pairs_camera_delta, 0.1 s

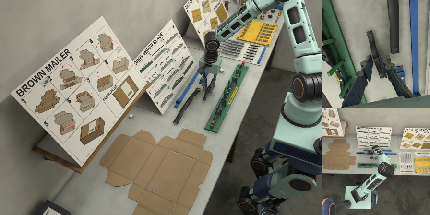R 241 -101 1496, 6 68 73, -91 -26 32, 22. Base. Camera 1926, -7 -68 -73

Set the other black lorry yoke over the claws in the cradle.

position x=+0 y=-1 z=-1 grip=-22 | base forward=+0 left=+0 turn_left=+0.0
